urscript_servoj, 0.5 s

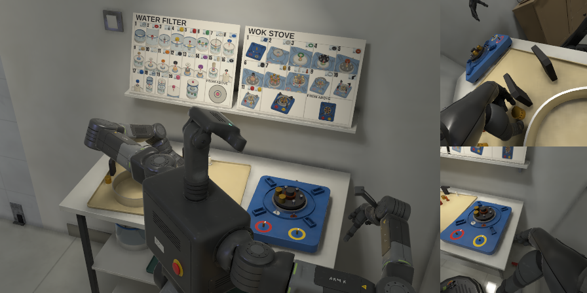R joints 81 52 -76 97 -76 60 -163, 477 -136 201, -35 36 -87, 83 55 -11, 96, tips 15 -12 123, 21 106 124, 4 106 125, -13 107 122, -28 104 102. L joints 94 102 -120 85 133 -64 -102, 248 549 34, 0 0 -100, -42 91 1, 22, tips 15 -21 124, 15 -73 125, 7 -44 74, -10 -40 66, -21 -39 60. Torso joints 301. Base. Camera -543 -887 1309, 48 68 -56, 82 -57 0
servoj([1.4143, 0.9042, -1.3288, 1.6856, -1.3264, 1.0475, -2.8454]) # right
rq_move(0) # right
set_thumb([0.015, -0.012, 0.123]) # right
set_index([0.021, 0.106, 0.124]) # right
set_middle([0.004, 0.106, 0.125]) # right
set_ring([-0.013, 0.107, 0.122]) # right
set_little([-0.028, 0.104, 0.102]) # right
servoj([1.6457, 1.7834, -2.0884, 1.4804, 2.3246, -1.1250, -1.7804]) # left
rq_move(195) # left
set_thumb([0.015, -0.021, 0.124]) # left
set_index([0.015, -0.073, 0.125]) # left
set_middle([0.007, -0.044, 0.074]) # left
set_ring([-0.010, -0.040, 0.066]) # left
set_little([-0.021, -0.039, 0.060]) # left
set_torso([0.301])
set_base([0.000, 0.000, 0.0000])

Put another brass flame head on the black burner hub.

servoj([1.6423, 1.7761, -2.1017, 1.4789, 2.3345, -1.1093, -1.7902]) # left
rq_move(197) # left
set_thumb([0.015, -0.022, 0.124]) # left
set_middle([0.006, -0.043, 0.073]) # left
set_base([0.000, 0.000, -0.0001])
